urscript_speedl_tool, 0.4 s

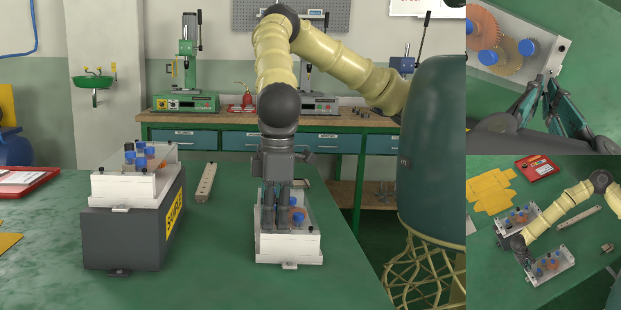R 88 329 770, 0 100 0, 5 0 -100, 9. Base. Camera 1271, 0 25 97, 100 -2 0

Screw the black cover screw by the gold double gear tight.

speedl(in_tool([-0.008, 0.016, -0.002, 0.00, 0.00, 1.89]), a=5)
rq_move(255)
set_base([0.000, 0.000, 0.000])
